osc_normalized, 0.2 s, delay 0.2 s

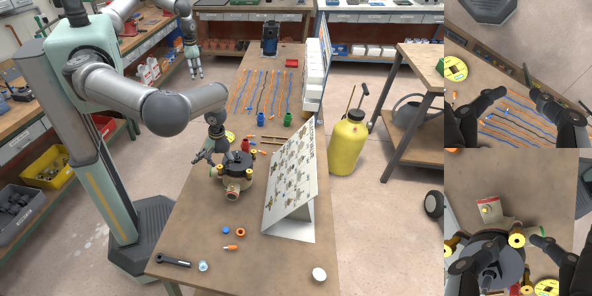R 420 -310 161, 0 0 -100, -82 57 0, 33, tips 0 -26 145, 23 100 131, 0 24 146, -23 100 132. L 455 302 286, 0 1 -100, -1 100 1, 32, tips 0 26 145, 23 -103 129, 0 -24 147, -23 -100 131. Base. Camera 270 -1000 857, 18 74 -65, 96 -27 -5

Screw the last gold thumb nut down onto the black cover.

[0.001, -0.001, 0.001, 0.002, 0.001, 0.694, 0.48, 0.000, 0.000, 0.000, 0.000, 0.000, 0.000, 0.000, 0.000, 0.000, 0.000, 0.000, 0.000, 0.000, 0.000, 0.000, 0.000, 0.000, 0.000, 0.49, 0.000, 0.000, 0.000, 0.000, 0.000, 0.000, 0.000, 0.000, 0.000, 0.000, 0.000, 0.000, 0.000, 0.000, 0.000]
